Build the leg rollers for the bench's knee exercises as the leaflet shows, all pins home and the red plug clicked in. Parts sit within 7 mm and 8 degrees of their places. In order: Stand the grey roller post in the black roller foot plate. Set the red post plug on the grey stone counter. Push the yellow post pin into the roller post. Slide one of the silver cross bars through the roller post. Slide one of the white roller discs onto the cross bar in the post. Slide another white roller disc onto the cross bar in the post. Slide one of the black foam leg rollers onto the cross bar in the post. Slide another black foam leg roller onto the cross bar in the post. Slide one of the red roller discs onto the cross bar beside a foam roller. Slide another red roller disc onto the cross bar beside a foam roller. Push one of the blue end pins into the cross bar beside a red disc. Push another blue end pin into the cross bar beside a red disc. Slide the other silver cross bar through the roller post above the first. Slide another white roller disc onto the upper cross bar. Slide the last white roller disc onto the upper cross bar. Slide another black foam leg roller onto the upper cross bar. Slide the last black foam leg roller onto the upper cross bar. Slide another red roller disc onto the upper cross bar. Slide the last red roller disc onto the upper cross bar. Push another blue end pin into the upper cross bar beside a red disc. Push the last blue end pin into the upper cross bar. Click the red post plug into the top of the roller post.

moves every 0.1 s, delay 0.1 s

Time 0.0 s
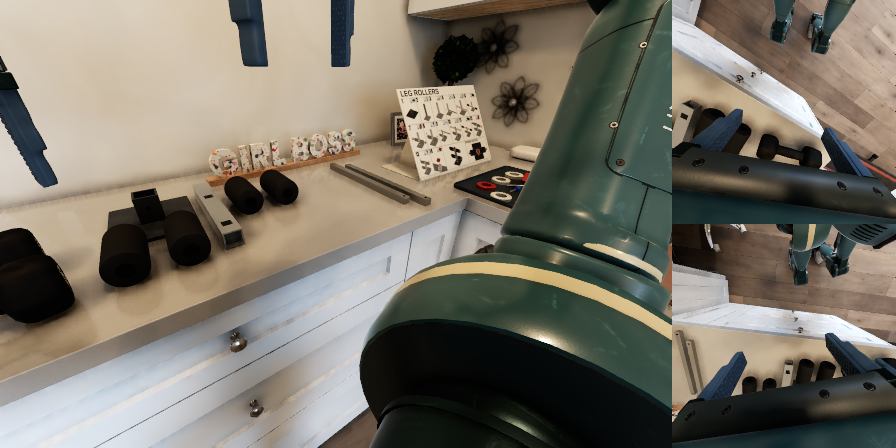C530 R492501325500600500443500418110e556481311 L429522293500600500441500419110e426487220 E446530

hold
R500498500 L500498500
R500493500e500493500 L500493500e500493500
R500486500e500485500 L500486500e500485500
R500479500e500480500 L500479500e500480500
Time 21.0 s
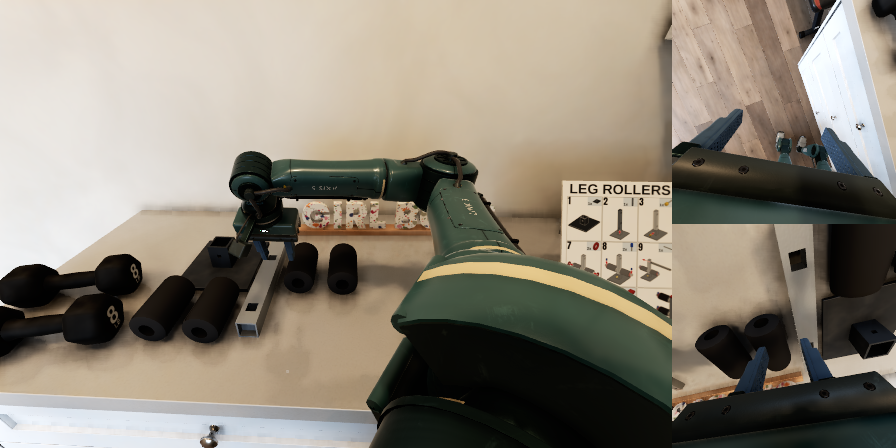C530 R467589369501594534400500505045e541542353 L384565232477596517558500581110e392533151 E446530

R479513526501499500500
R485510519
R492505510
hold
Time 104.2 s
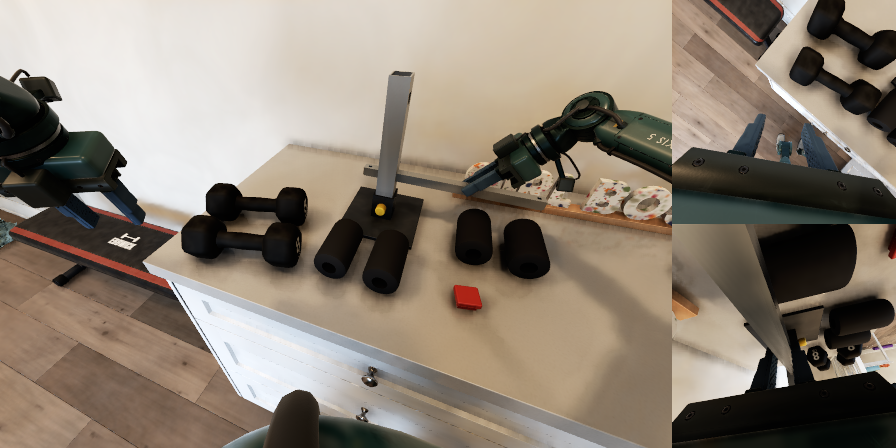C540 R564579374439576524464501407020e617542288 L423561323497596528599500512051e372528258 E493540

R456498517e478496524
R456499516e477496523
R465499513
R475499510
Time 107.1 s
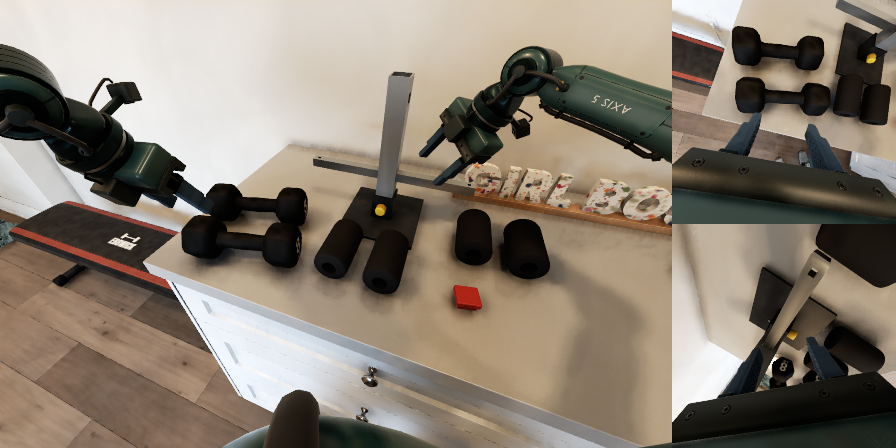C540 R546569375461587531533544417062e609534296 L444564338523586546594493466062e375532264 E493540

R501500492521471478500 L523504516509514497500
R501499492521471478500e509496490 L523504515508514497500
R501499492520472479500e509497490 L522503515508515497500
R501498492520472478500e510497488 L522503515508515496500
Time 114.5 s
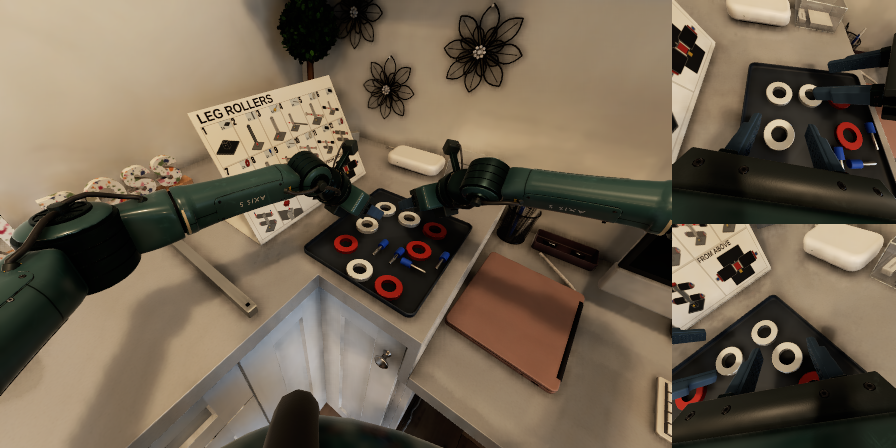C540 R544596383474568569594500535062e612543294 L519596377555568548566500425062e432553302 E493540

R498521502 L501521502
R499517500 L500516500
R500512500 L500512500
R500507500 L500507500
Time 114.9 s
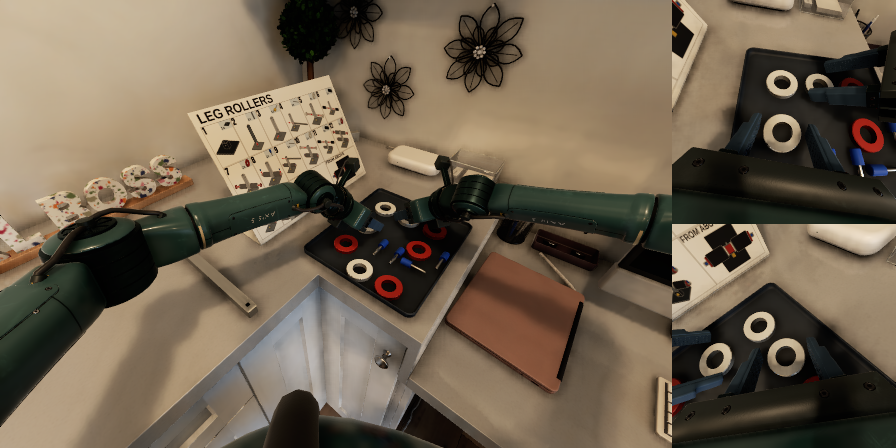C540 R543605384473569568593501536062e609547296 L520606378555569548566500425062e435558301 E493540

hold
hold
R500499500500500500460 L500500500500500500460
R500500500500500500460 L500500500500500500460
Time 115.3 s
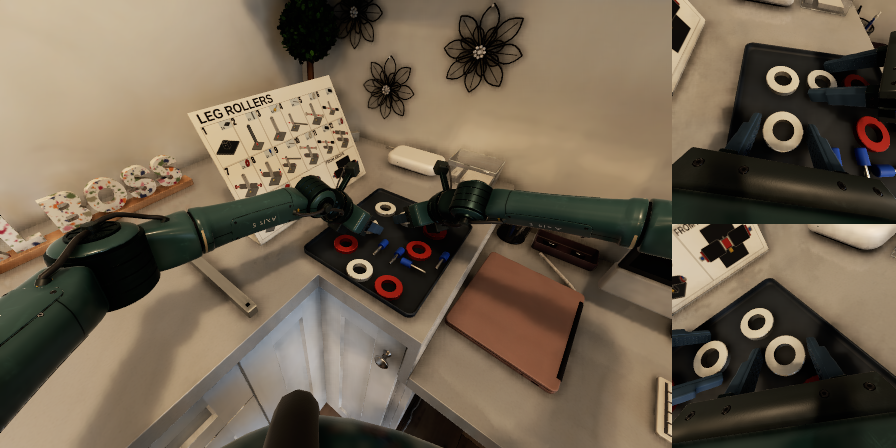C540 R543607384473569568593501536062e609548296 L520607378555568548566500425062e435559301 E493540

R500500500500500500460 L500500500500500500460
R500500500500500500490 L500500500500500500490
R500500500500500500490 L500500500500500500490
R500500500500500500490 L500500500500500500490
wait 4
R500487500e501491500 L499484500499500500500
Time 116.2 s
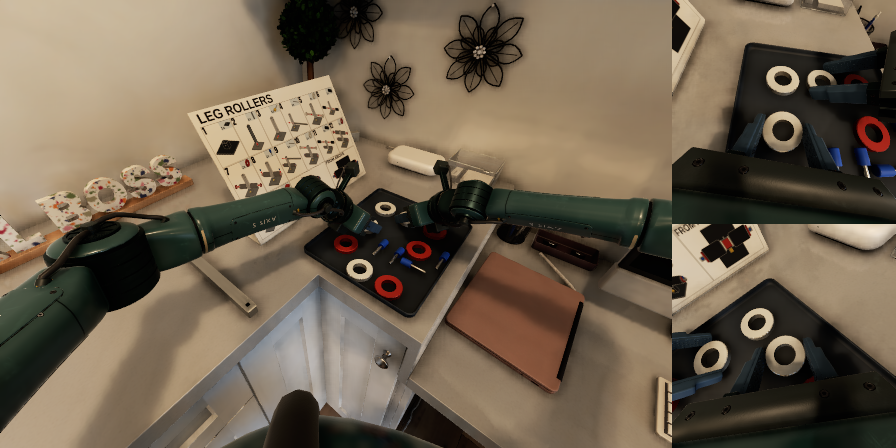C540 R543607384473568568593501536053e609548296 L520607378555568548566500425052e435559301 E493540

R500474500499501501500e503484499 L496469499498498498500
R497469500495504506500 L483463494493491492500
R494472499490508512500 L468468488486484486500
R491478500485513519500 L456472485480479481500e451491489
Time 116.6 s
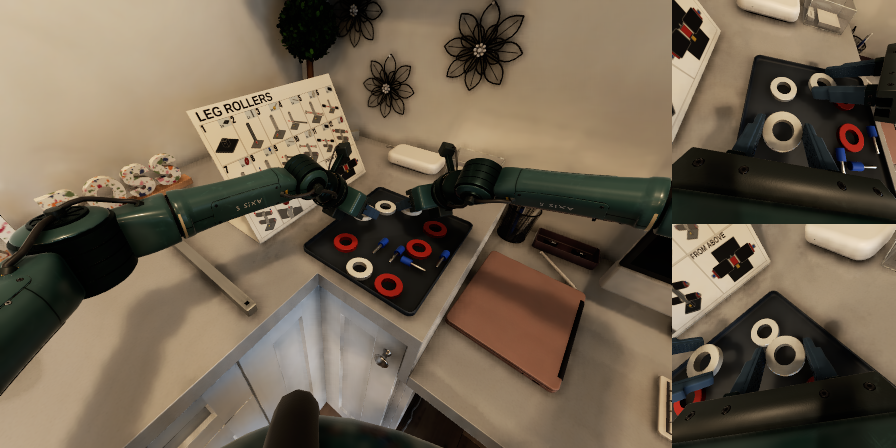C540 R542595384471571564595512530053e610541296 L513593375556568548574485434052e424553301 E493540

R490485499482516523500 L451476482477475478500
R489489499481517524500 L448478481476474477500
R488489499481517524500 L447480481476473476500
R488488499480517525500 L446479481476473476500
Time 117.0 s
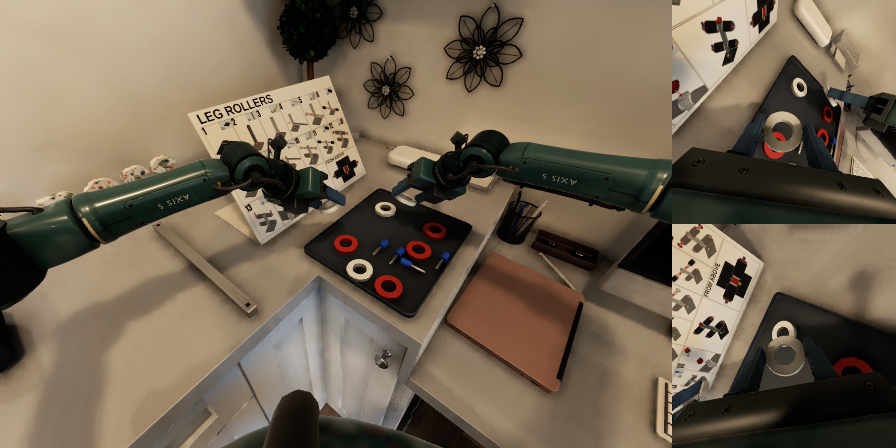C540 R538591383461575553590544504053e608541297 L495585369560565547580449469052e408553295 E493540

R488487499480517525500 L446478481475473476500
R488487499481517525500 L447478482475473477500
R488487500481517525500 L448479482476473477500
R488487500480517525500 L447479482476473476500e465492462
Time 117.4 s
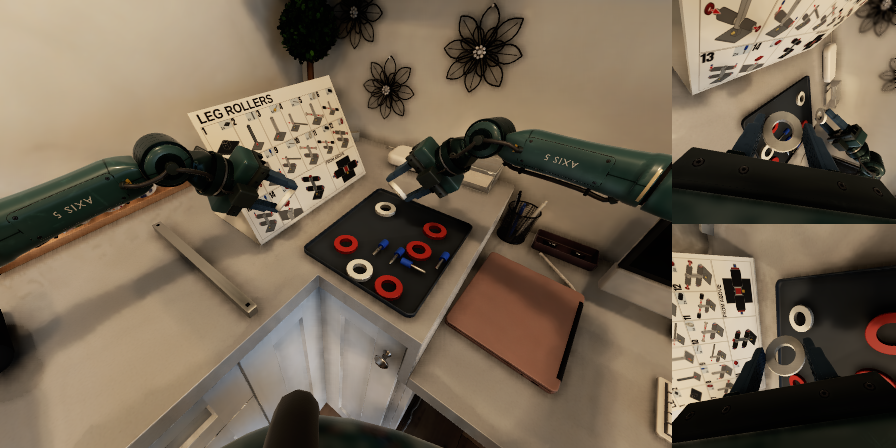C540 R533585383446572543565568467053e607542298 L472576361562561549559422522052e389553281 E493540

R488486500481516524500 L447479483476474476500
R489487500482515523500 L448479484477474477500
R490488501483515521500 L451480484478476479500
R492490501486512517500 L460484486482480483500
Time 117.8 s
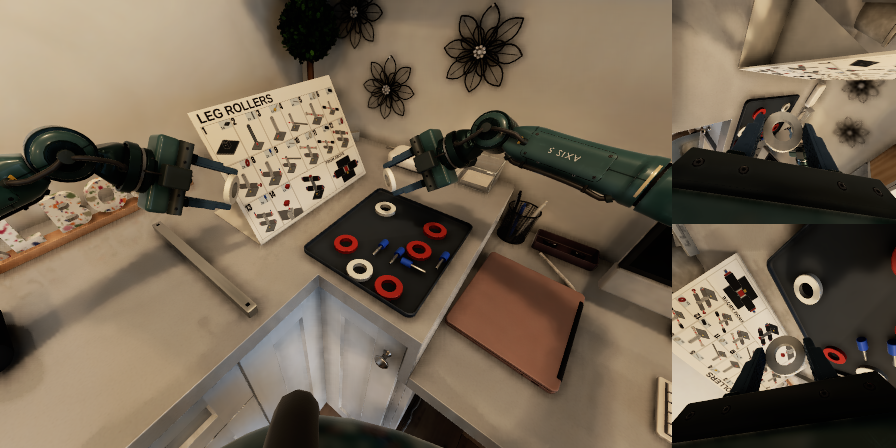C540 R528579383431562538528571435053e606545299 L450567354562557554515424563052e375550265 E493540

R494493501490509513500 L470488490487485487500
R498496501495505507500 L484494495493492493500
L495498499
hold
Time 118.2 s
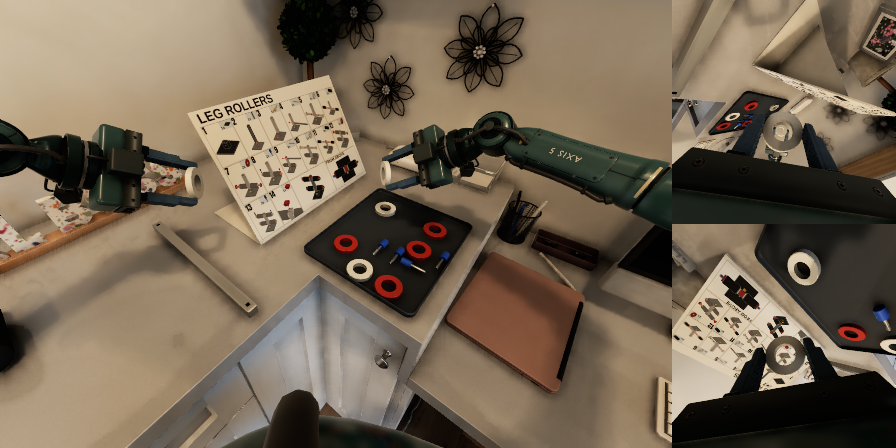C540 R526576383427556538510565424053e606546299 L439563350561556556491435576052e370548255 E493540

R500500500500500500500 L500500501500500500500
L500500500 B500501501
B498504505
B494509513
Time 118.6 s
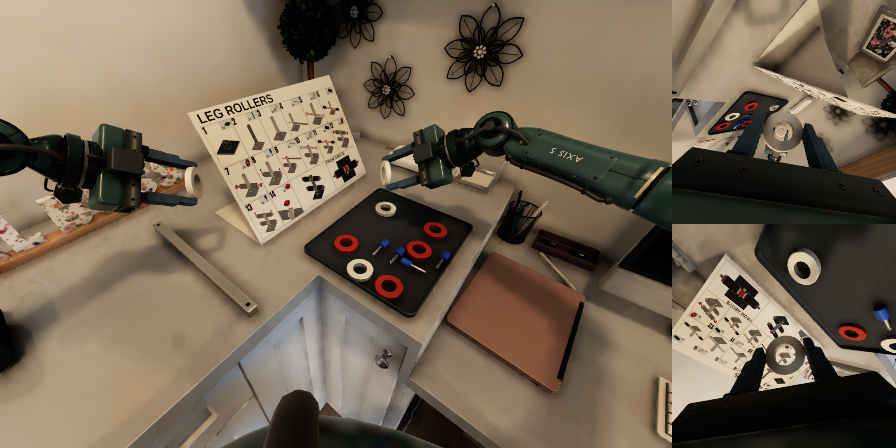C540 R526576383426556538510565424053e607546298 L439563350561556556491435576052e370548255 E493540

B489516523
B485522532
B482527539
B479530544
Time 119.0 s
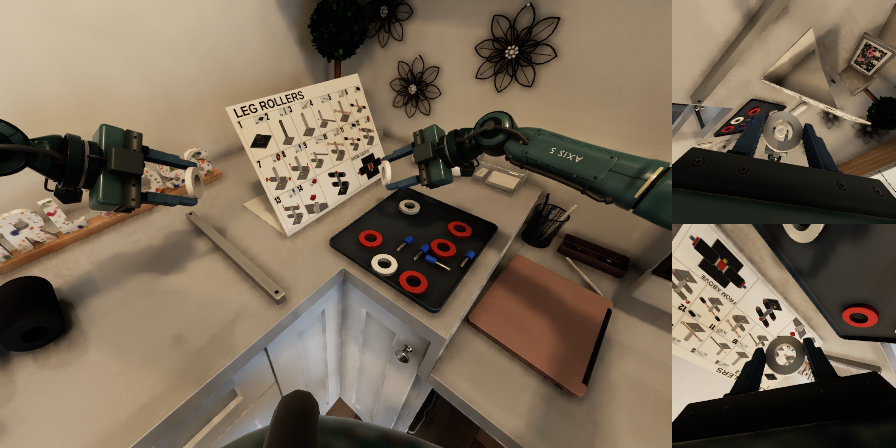C540 R526576383426556538510565424053e609546298 L439563350561556556491435576052e372547258 E493540

B477533547
B476534550
B476534550
B477533548
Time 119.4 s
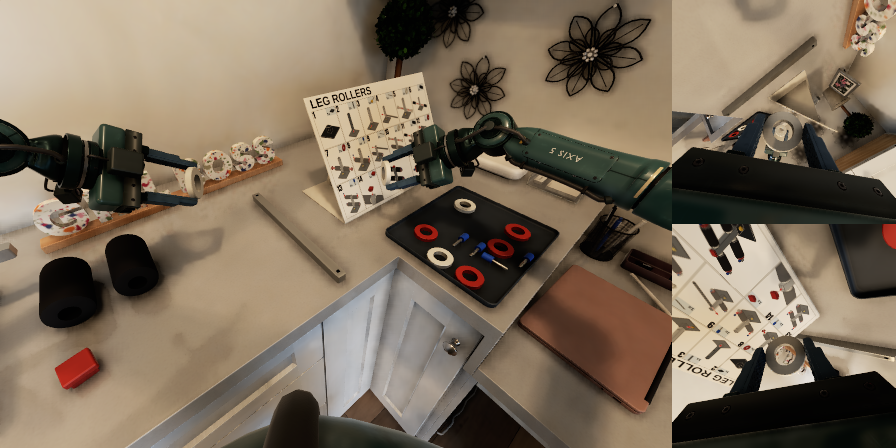C540 R526576383427556538510565424053e610546298 L439563350561556556491435576052e373548259 E493540

B480530543
B483525537
B486521530
R501500500 B490515522
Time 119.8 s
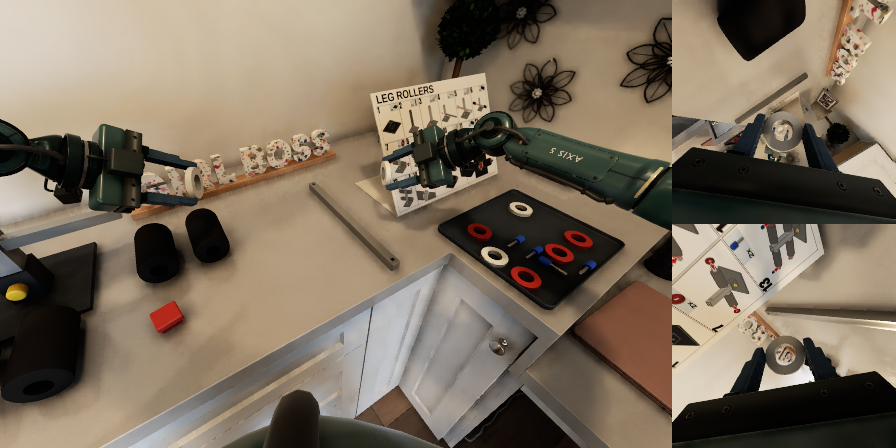C540 R526576383427556538510565424053e609546298 L439563350561556556491435576052e372548257 E493540

B494508513
B498503505
B499505505
B499510512
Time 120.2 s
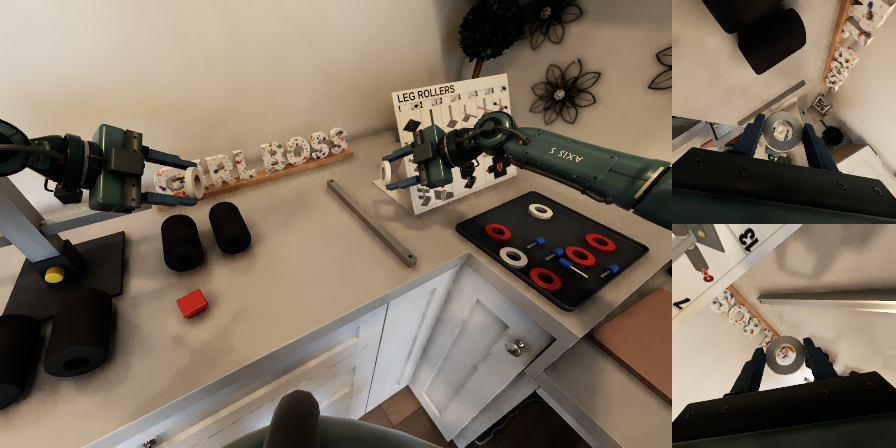C540 R526576383427556538510565424053e606546299 L439563350561556556491435576052e370548255 E493540

B497517521
B495523528
B494528533
B493531537
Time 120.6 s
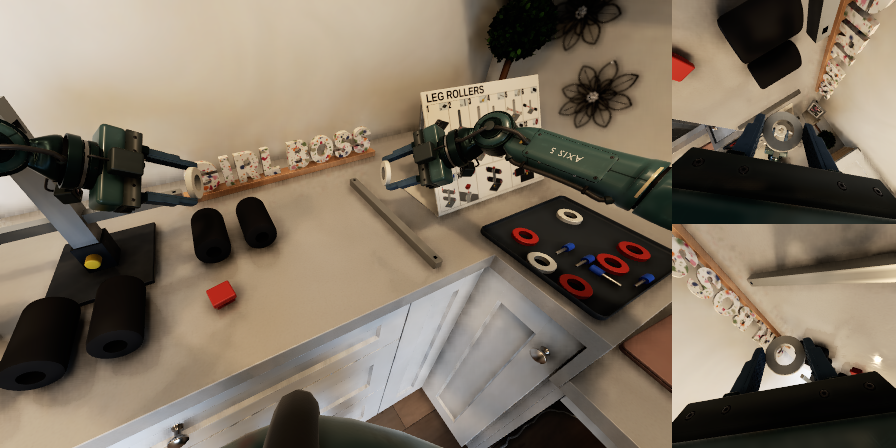C540 R526576383426556538510565424053e609546298 L439563350561556556491435576052e372547257 E493540

B493534541
B492535543
B492536544
B492535544
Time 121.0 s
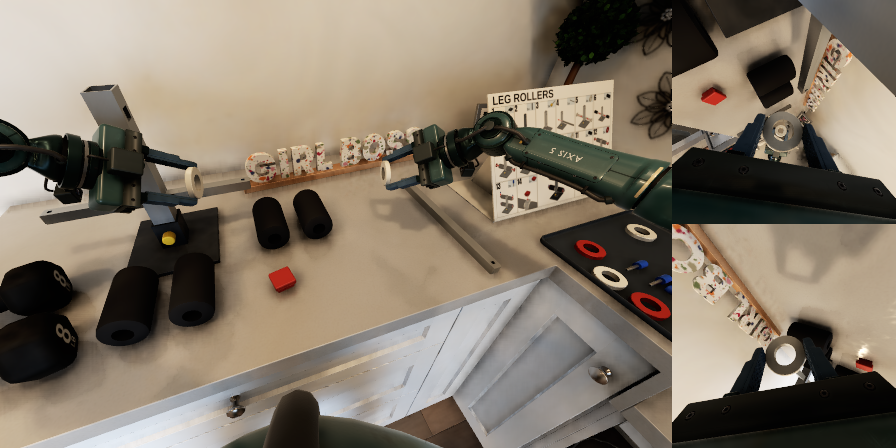C540 R526576383427556538510564424053e610546297 L439563350561556556491435576052e373547257 E493540

B493534542
B493532539
B494528534
B495523529
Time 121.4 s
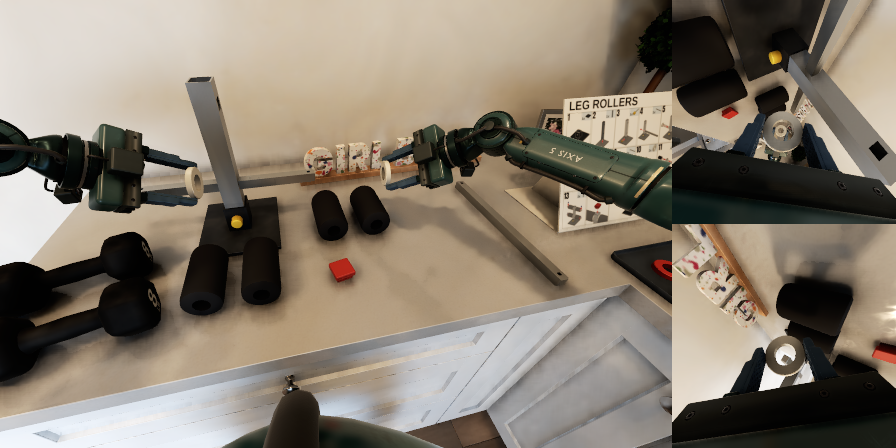C540 R526576383427556538510565424053e609546298 L439563350561556556491435576052e372548257 E493540

B496519523
B497513516
B499507509
hold
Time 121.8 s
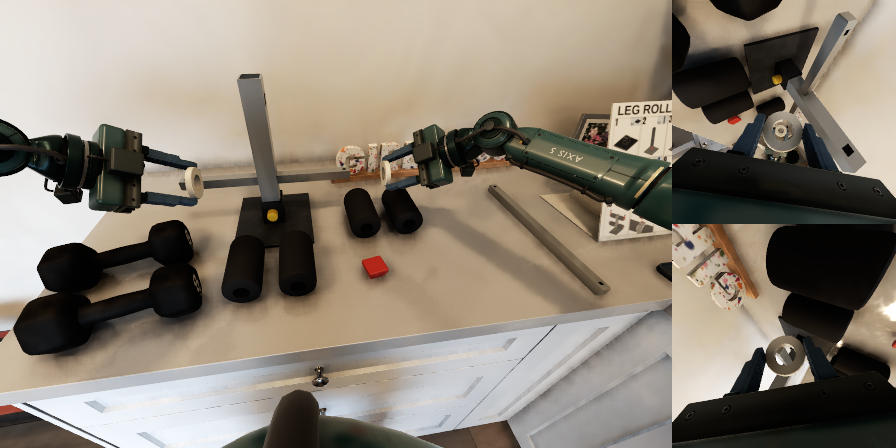C540 R526576383427556538510565424053e608546298 L439563350561556556491435576052e371548255 E493540

hold
hold
hold
hold
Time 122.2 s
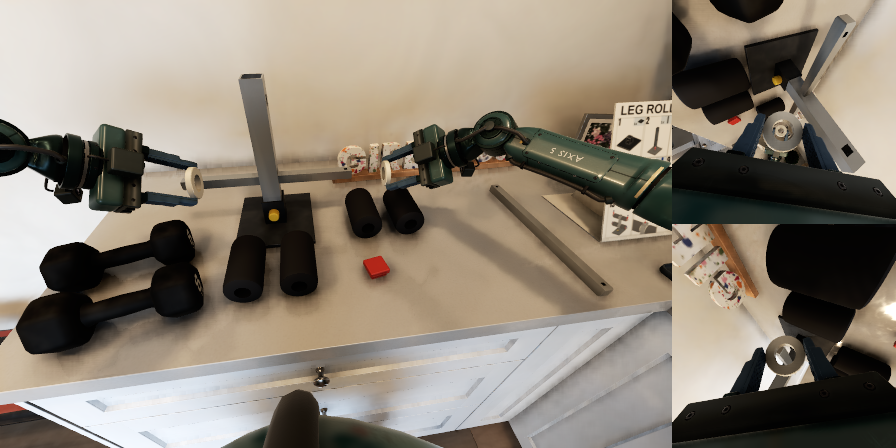C540 R526576383426556538510565424053e606546299 L439563350561556556491435576052e370548255 E493540

hold
R496502505 L487504510
R490504510500499500500 L472509520
R485507514 L459513528500499500500
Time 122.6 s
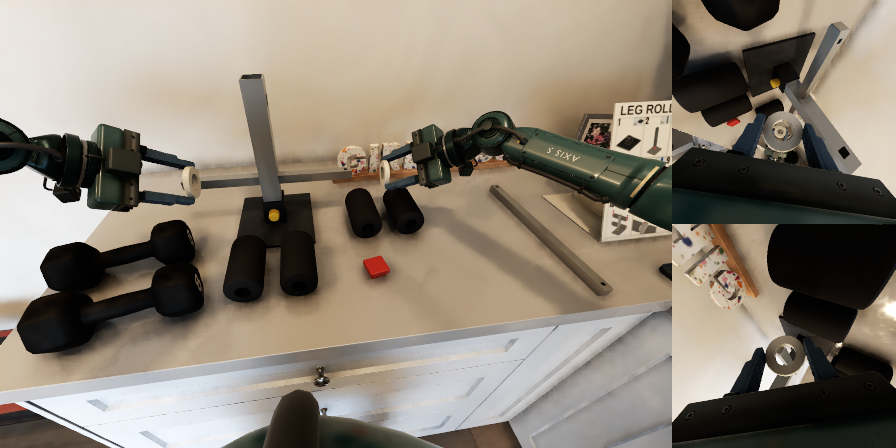C540 R525577385426556538510565424053e606546299 L435564353561556556491435576052e370548255 E493540

R483508515500499500500 L452515531
R485506513 L451517533
R486504510500499500500 L455521534
R487503508 L466522535
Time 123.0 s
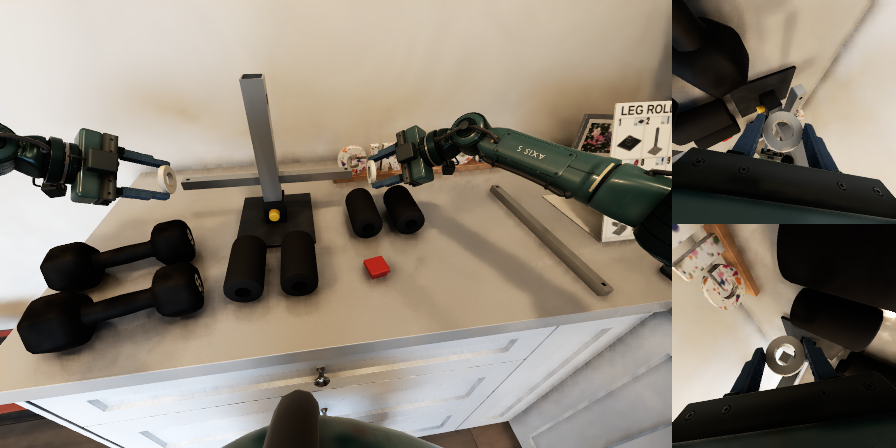C540 R518580391426556536511564424053e597548306 L414572368561556556490435576052e375552263 E493540

R488503505 L479521535500498501500
R489502502 L496514528
R490501500 L507507518
R493499499 L508502508
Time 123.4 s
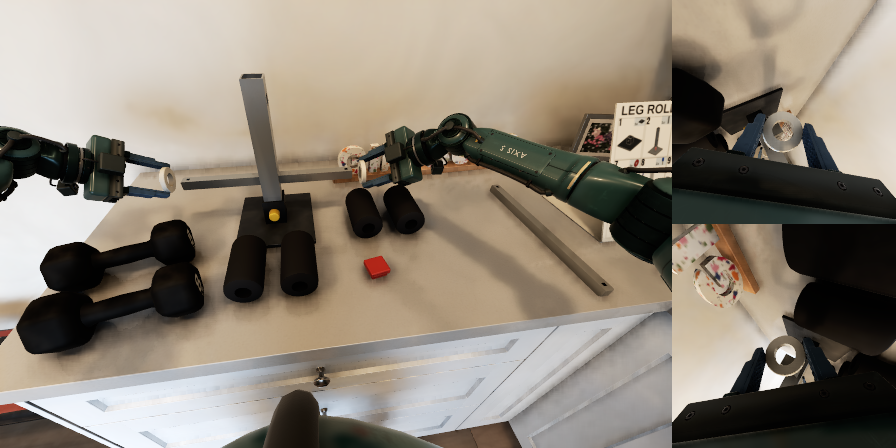C540 R513581392426556536512564424053e593549307 L410578379561556556490436576052e381554272 E493540

hold
hold
hold
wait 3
R501501501
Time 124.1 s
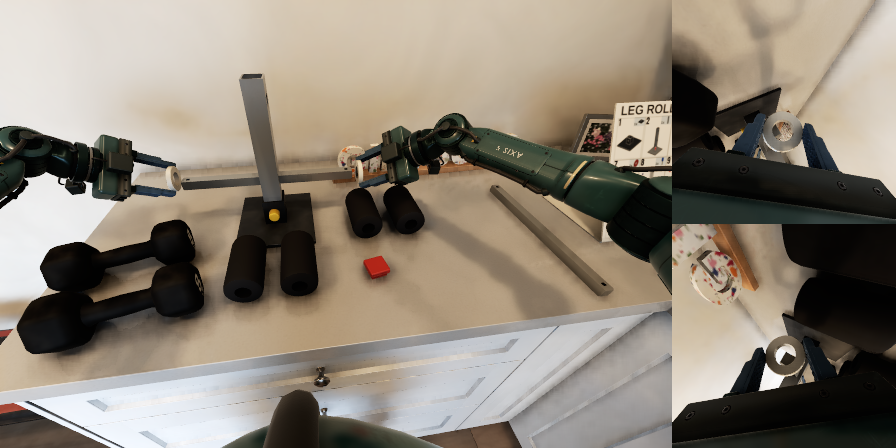C540 R512580392426556536512564424053e593549308 L411578380560556557489435576052e382554274 E493540

hold
R500500500
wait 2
R499500500 L501500501
R497499499500500501500 L504500502500501500500
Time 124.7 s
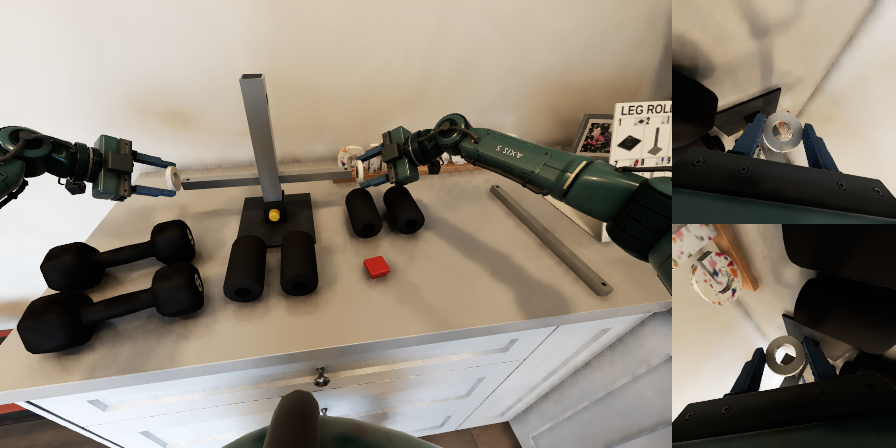C540 R512581392426556536512564424053e593549308 L411578380560556557490435576052e382554274 E493540

R496498498 L506500502
R496498497 L506500502500501499500
R496498497 L505500502500501499500
R495499498 L504500502500501499500
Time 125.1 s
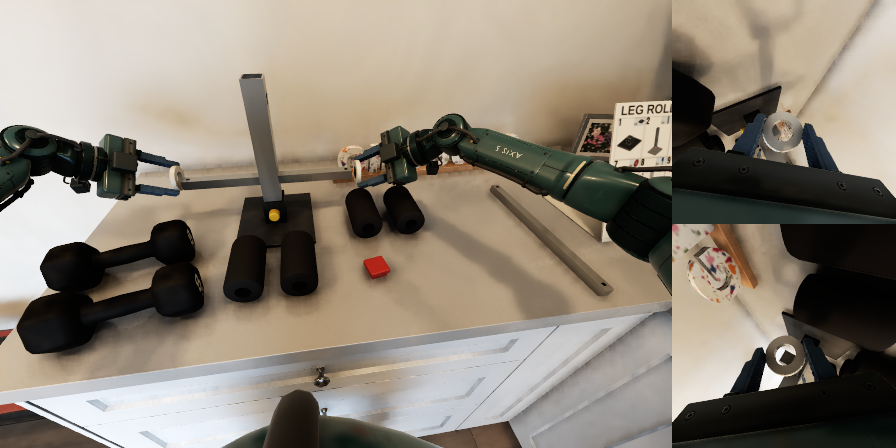C540 R511580391425555536511564424053e593549308 L413578381561556556490435576052e383554275 E493540

R494499499
R494500499 L501500500
R494500499
R494500499
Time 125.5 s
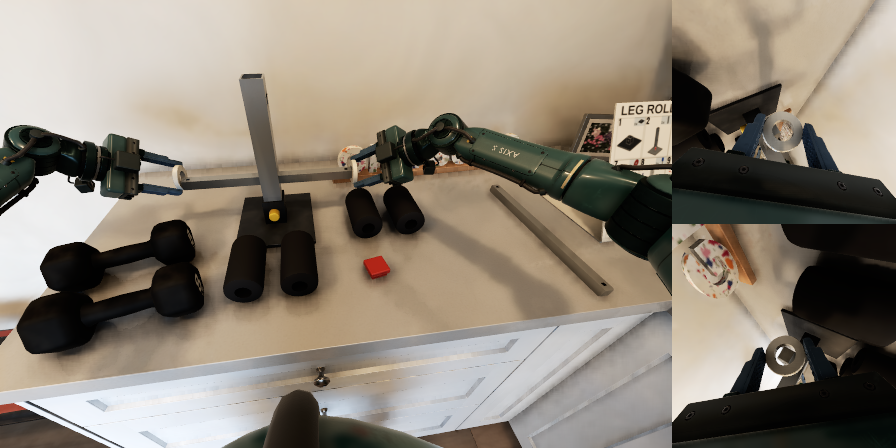C540 R508580391425555536511564424053e592548308 L414578381562556555490435576052e384555276 E493540

R494500499
R495500499
R497500500
hold
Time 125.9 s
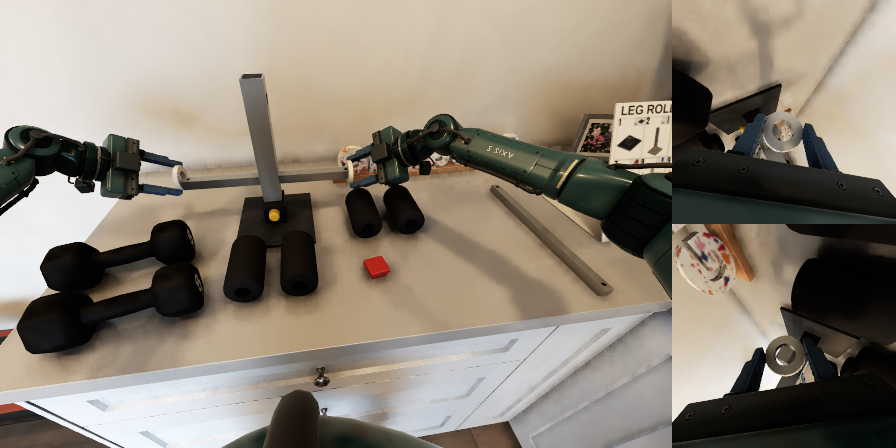C540 R506580390425555536511564424053e591548309 L414579381562556555490435576052e384555276 E493540

hold
hold
R493501499500500501500
R485501497 L500499500
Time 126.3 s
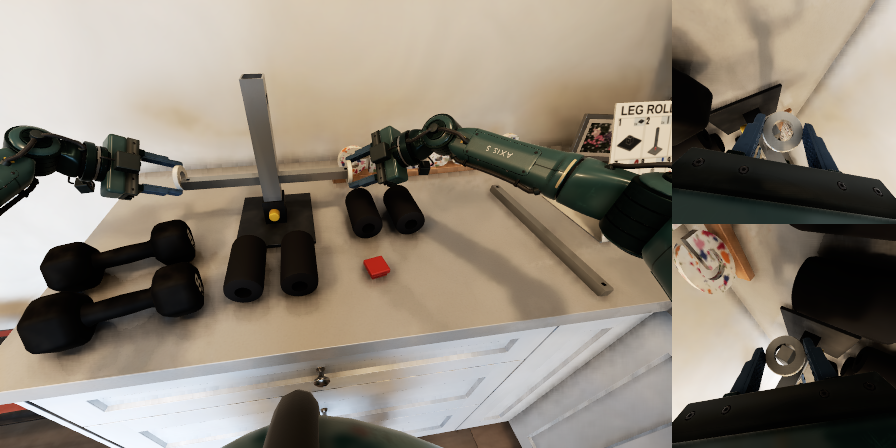C540 R506580390425555536511564424053e591548309 L414579381562556555490435576052e384555276 E493540

R475501496
R468500496
R460500495 L500500499
R455500494 L500500499501500501500
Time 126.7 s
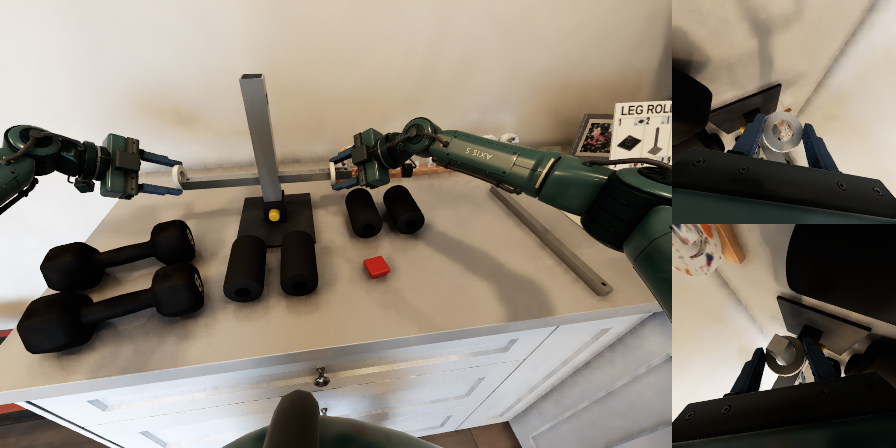C540 R494580388425555536511564424053e586547311 L414578381562556555490435576052e384554276 E493540

R453499494
R455499494 L500500500500500500500
R463500495
R474500496
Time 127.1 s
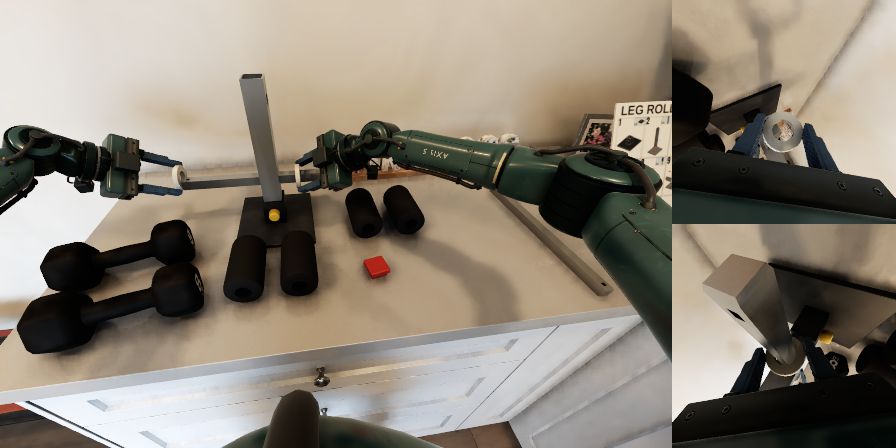C540 R475580386424555536511564424053e574545315 L414578381562556556491435575052e383555275 E493540

R484500498
R489499499
R494499499
R497500499501499500513
